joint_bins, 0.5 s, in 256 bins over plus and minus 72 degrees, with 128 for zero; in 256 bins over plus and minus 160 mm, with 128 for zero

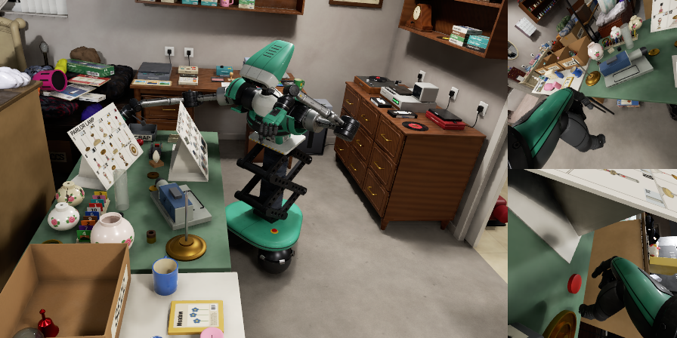R joints 76 60 -50 57 55 -43 -35, 701 -610 803, 20 -61 -77, 94 33 -1, 40, tips 15 9 124, 15 84 125, 7 44 74, -10 40 66, -22 39 59. L joints 151 82 -98 118 90 -89 36, 479 325 1046, 1 0 -100, -100 -1 -1, 37, tips 15 -11 124, 15 -83 126, 6 -43 74, -10 -40 66, -21 -39 60. Torso joints 126. Base. Camera 1690 1287 1701, -68 -57 -46, -67 73 8

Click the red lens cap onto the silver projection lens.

132 119 127 112 125 136 118 106 128 128 128 128 128 128 128 128 128 128 128 128 128 128 128 128 128 128 128 128 128 128 99 128 128 128 128 128 128 128 128 128 128 128 128 128 128 128 128 128 128 128
